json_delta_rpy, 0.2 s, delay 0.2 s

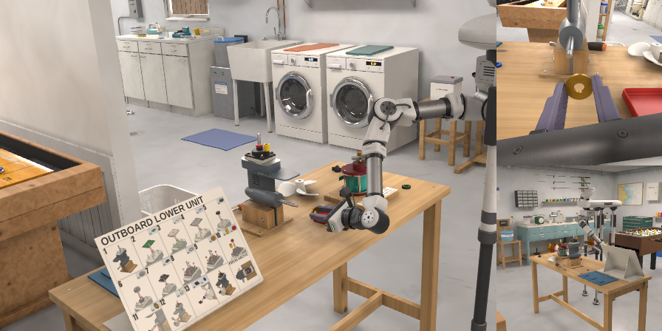R 454 569 103, 97 17 -15, 21 -94 27, 31. Base. Camera -826 1622 858, 80 -50 -33, -55 -83 -7

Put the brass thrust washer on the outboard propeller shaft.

{"arm": {"position": {"x": 2.1, "y": 2.4, "z": 1.6}, "rotation": {"roll": 0.2, "pitch": -0.9, "yaw": 0.0}, "grip": 0.00}}
